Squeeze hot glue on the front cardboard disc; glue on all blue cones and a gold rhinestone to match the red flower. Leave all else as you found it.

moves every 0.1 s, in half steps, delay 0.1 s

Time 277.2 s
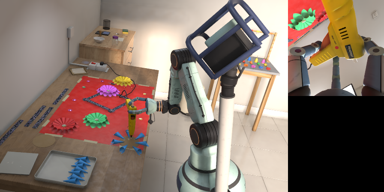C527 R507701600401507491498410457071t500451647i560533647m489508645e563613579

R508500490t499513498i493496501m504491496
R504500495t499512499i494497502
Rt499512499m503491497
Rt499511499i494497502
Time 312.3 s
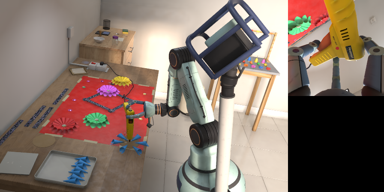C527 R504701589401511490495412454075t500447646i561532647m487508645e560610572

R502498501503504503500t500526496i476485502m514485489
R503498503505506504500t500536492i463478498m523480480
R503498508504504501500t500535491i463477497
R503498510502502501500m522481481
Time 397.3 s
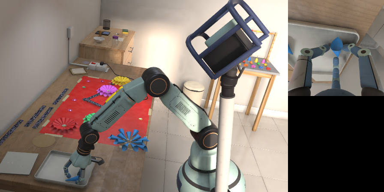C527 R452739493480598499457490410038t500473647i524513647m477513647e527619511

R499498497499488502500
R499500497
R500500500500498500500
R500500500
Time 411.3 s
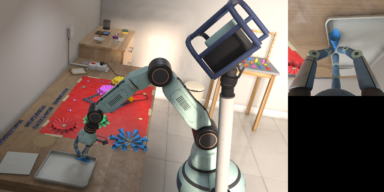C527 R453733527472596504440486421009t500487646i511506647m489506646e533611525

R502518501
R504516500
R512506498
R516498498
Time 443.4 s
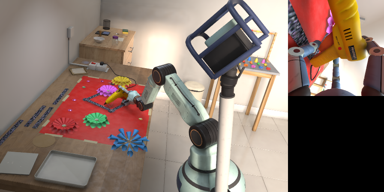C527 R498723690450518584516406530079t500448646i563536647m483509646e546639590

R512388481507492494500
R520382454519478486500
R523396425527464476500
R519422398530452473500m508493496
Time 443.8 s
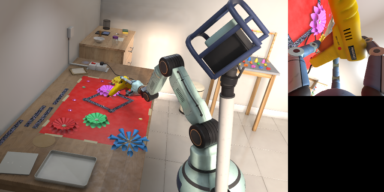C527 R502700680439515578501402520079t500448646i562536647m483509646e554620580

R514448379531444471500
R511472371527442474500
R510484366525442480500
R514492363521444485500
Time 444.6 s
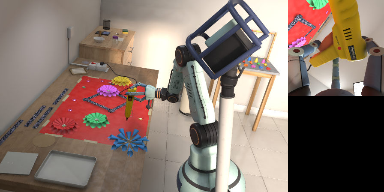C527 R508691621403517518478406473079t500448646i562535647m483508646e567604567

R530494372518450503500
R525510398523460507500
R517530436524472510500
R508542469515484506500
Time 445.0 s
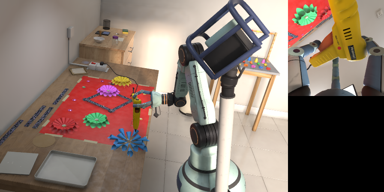C527 R513692598401513492492412453079t500448646i562535647m483508646e569604569

R502544490i492495502m507494497
R501528498
R500508500498498499500
hold
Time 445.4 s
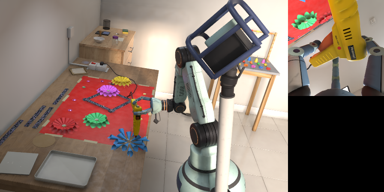C527 R513699597401513490494413452079t500448646i563535647m483508646e567609575

hold
R500500500
hold
hold
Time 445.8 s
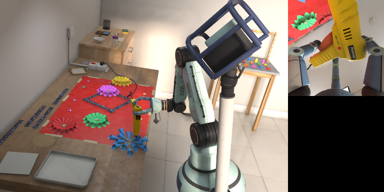C527 R513699597401513489494413452079t500448646i563535647m483508646e567609575

hold
hold
Ri493496501
R501500498
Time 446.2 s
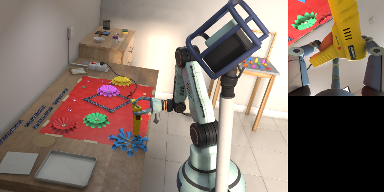C527 R513699597401513489494413452079t500448646i563535647m483508646e567609575

R499506497500502500500
R499510497502502501500
R498512499502502501500
R498510499502502501500
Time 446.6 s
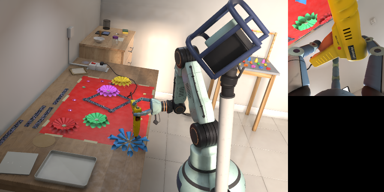C527 R513701596401512491494413451079t500448646i563535646m484508646e567610576

hold
hold
R501500503
R501500507t499519497i480489503m514489491
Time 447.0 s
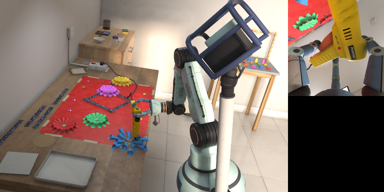C527 R513701597401512491494413450079t500448646i563535646m484508646e566611577

R503500510t500530493i464480500m526483481
R503498510t500534492i458477499m529481477
R501498507i460477498m527482479
R500498504t500532492i462477498m525484481
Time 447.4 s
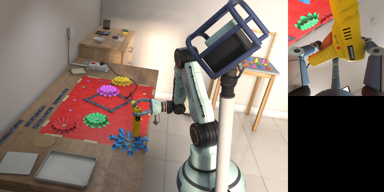C527 R513701598401512491494413450069t500452646i558534647m488505644e567611577

Ri463476497m524485482
Ri464476497m524487483
hold
hold
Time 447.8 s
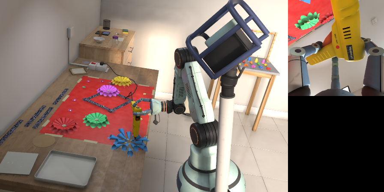C527 R513701599401512491494413450066t500454646i557533647m489503643e567611577

Ri465476497m521488484
R499500491t499522495i474481500m515491490
R497500475t499517497i481485501m509494495
R495500464t499513498i486488502m505496498
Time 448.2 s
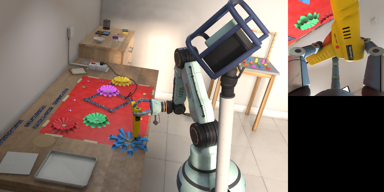C527 R513701596401512492493413450067t500453646i558532647m489504644e566610576

R492500460t499512499i490491502m504497498
R494498467t499512499i492492502m503496498
R497498480t499512499i493494502
R499500491t499511498i494495501m502495497
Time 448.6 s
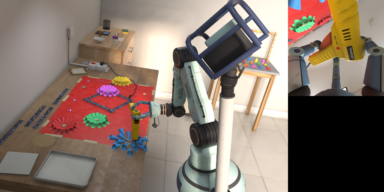C527 R511701589401512492493414450073t500449647i560533647m489508645e565609574

Rt499511499
Rt499510499i494496501m501495498
Rt499510499i495496501
hold
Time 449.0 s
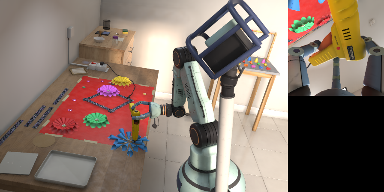C527 R511701589401512491493413450074t500448646i561534647m488508645e564609574

hold
Ri495496501
Ri495497501m500494498
R500498500502500501500t500520497i483490502m507488494
R502496501504502501500t500532493i467481500m518482485
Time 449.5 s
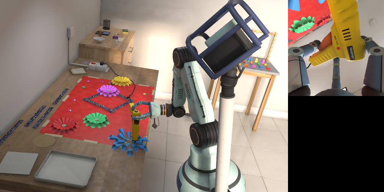C527 R511701589401512491494414450075t500448646i561534647m488508645e564609574

R502496505t500536491i462477498m522480481
R503498510i464477498
R503500510i466477498m521482483
Ri467477498m521484484
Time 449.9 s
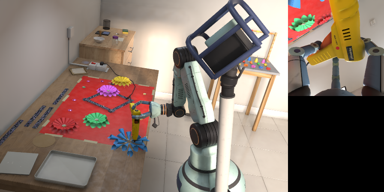C527 R512701591401512492494414449066t500453646i556532647m489504643e565609574

hold
hold
Ri467477498m520487485
hold
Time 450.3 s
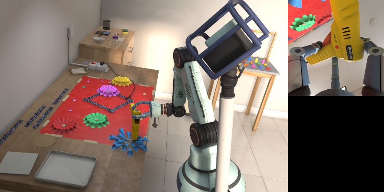C527 R512701591401512492494414449064t500454646i556531647m490503643e565609574

hold
R493498517t500521495i476482500m513491491
R488498536t499517497i483486501m507494495
R486500542t499513498i488489501m505496497
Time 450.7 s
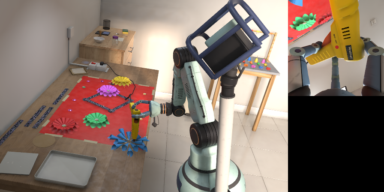C527 R510701595401512492494414449066t500453646i557531647m489504644e565610575

R487500538t499512499i491492502m504497498
R490498524t499512499i492494502m503496498
R495498513t499512499i493495502m502494498
R498500506500502500500t499511499i494496502
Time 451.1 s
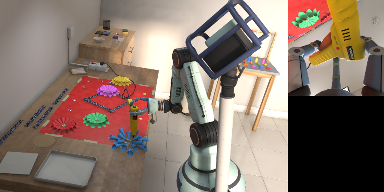C527 R508701601401512492494414449073t500449646i561532647m489508645e564611577

Rt499510499m501494498
Ri494497501
Rm500494498
Rt500510499i494497501
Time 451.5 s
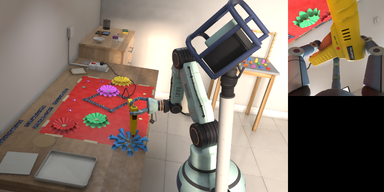C527 R508701601401512493493414449074t500448646i561533647m488508645e564611577

Ri495497501
R502498501499500502500t500515498i491494502m503492497
R502498505499502504500t500526495i476485502m513485490
R503498508498504506500t500535491i462478498m522480481
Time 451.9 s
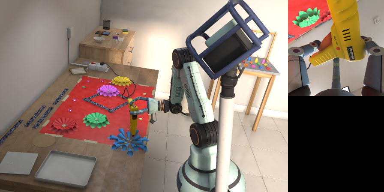C527 R508701601401510494494414449073t500449646i560533647m489508644e564612577

R503498510498502506500t500535491i463478498m522480481
R503500510i464478498m521481482
R501500507i467478498m521483483
R500498504i467478498
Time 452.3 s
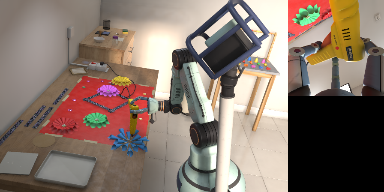C527 R509701603400508494496414450065t500453646i555532647m489503643e565613579

hold
Rm520486484
hold
Ri468478497m520487485
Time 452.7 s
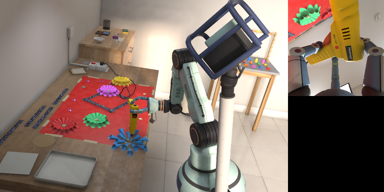C527 R509700604400508494496414450064t500454646i556531647m489503643e565613579

hold
hold
R485500488t500522495i478483500m513491491
R472500478t500517497i486487502m507494496
R465500473t499514498i490489502m505496497
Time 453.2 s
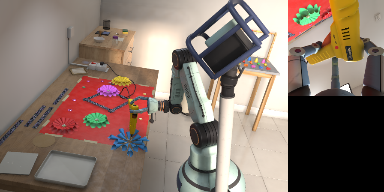C527 R507701602400508494496414450065t500454646i556531647m489503644e563613578

R467500476t499512499i492492502m504496498
R476498484t499511498i493494501m503495497
R487498490t499512498i493495501
Rt499511499i494496502m502494498
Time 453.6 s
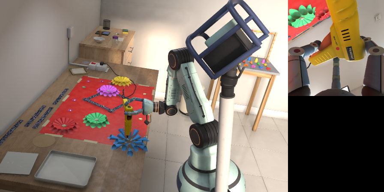C527 R501701598400508494496414450072t500449646i560532647m489507645e559612575

Rt499511499i494497501m501494498
Rt500510499i495497501m501495498
Ri495497501
Ri495497501m501494498
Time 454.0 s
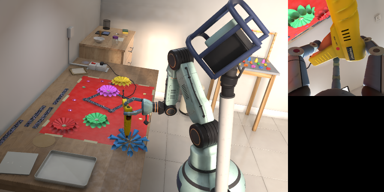C527 R500701597400508494496414450074t500448646i561533647m488508645e559612575

Rt500510499
Ri496498501
Rt500516498i491495502m502491497
R501500503t500526496i476486502m513485490
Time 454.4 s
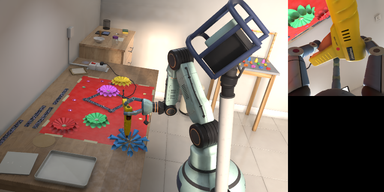C527 R500701597400508494496414450075t500448646i561533647m488508645e559612575

R501500507500502500500t500535491i463478498m522479481
R503500510t500535491i463478498
R502500512i465478498
Ri468479498m521483483
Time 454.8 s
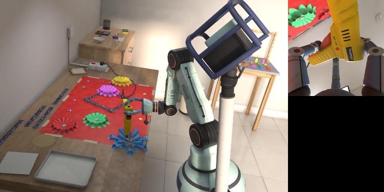C527 R501701599400508495496414450066t500452646i555532647m489504644e560613575

R500498504i468478498
hold
Rm520486484
hold
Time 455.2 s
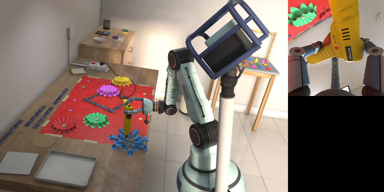C527 R501701600400508495496414450064t500454646i555531647m489502643e560613576

hold
R500496496t500522495i478483500m513490491
R499492491t500517497i486487501m508493495
R498488488t499514498i491490501m505496497
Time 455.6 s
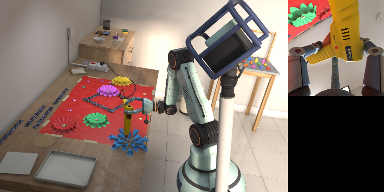C527 R501700599400508495496414450065t500453646i555530647m489503644e560612575

R498488488t499512498i493493501m504496497
R499494493t499512499i494495502m503495498
R499496497t499512499i494496502
Rt499511499i495497502m502494498
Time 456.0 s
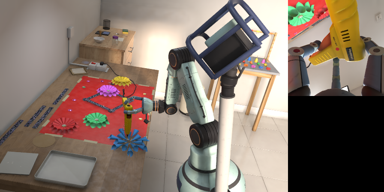C527 R500698597400508495495414450072t500449646i560532647m489507645e560611573

Ri495497501m501494498
Rt500510499i495497501
Ri495497501
Ri496498501m501494498
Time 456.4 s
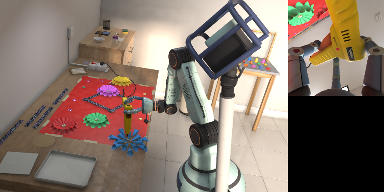C527 R500698597400508495496414450073t500448646i560533647m488508645e560611573

Rt500510499
R501496498m500494498
R501476498498500499500
R498462510494504498500
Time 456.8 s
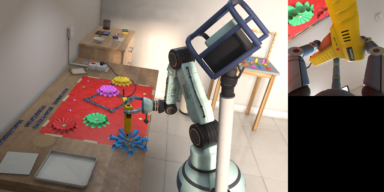C527 R500697597400508495495414450074t500448646i561533647m488508645e561609571

R492484559484524491500
R483516614473542487500
R481520641473552491500
R484510653478558500500
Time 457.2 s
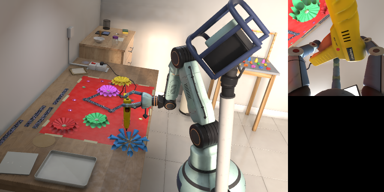C527 R498696614402515514481408465075t500448646i561533647m488509645e561608569

R492500656481560505500
R499496655480562512500
R508496654476566516500
R512500653473568524500
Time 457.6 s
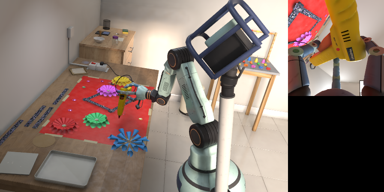C527 R497696649416514553476404488075t500448646i561533647m487509645e557613573

R515514652468570532500
R511534644463570539500
R497574611466558538500
R482608577470542531500
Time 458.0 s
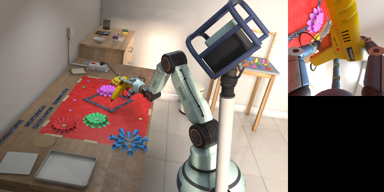C527 R500702682448514584503402518075t500448646i561533647m487509645e549625581

R484608539483522517500
R496590511493508506500
R501558498
R501534498
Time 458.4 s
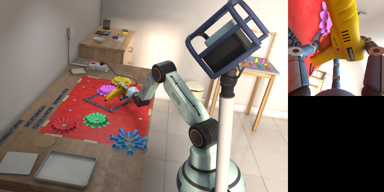C527 R498723690458518589516405527075t500447646i561533647m487509645e543640588

R500518500
R500512500
R500506500497500501500
hold
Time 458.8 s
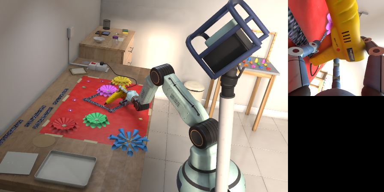C527 R498727690458518589517405527076t500448646i560534647m486509645e542642589

hold
Rt500494500i503501500m497501500
Rt500492499i506504498
Rt500491499
